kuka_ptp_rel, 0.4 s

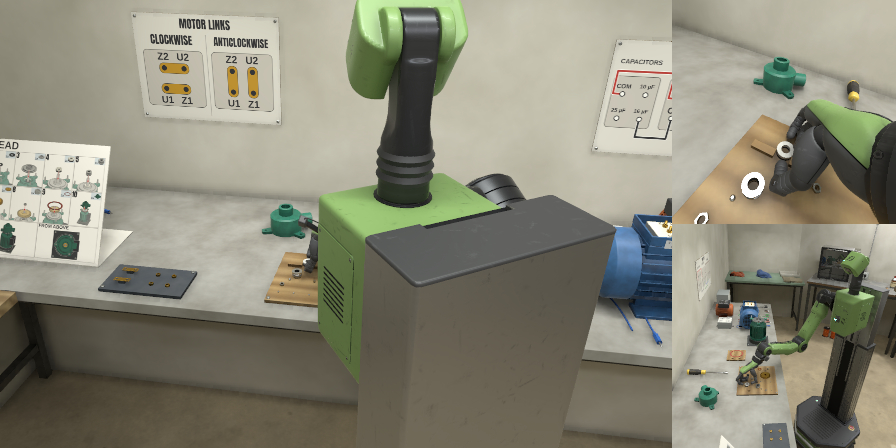R joints 30 1 78 -65 35, 676 -149 2, 17 33 -93, 88 -47 0, 23, tips 16 20 106, 17 74 107, 6 44 74, -10 40 66. Torso joints 687. Base. Camera -483 355 767, 79 -40 -46, -44 -90 2

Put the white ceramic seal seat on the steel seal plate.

PTP_REL {A1 -0.06, A2 0.01, A3 0.06, A4 0.00, A5 0.01}
GRIP(16.5)
SET_thumb({thumb_x 0.0, thumb_y 5.2, thumb_z 0.0})
SET_index({index_x 0.0, index_y -4.1, index_z -0.1})
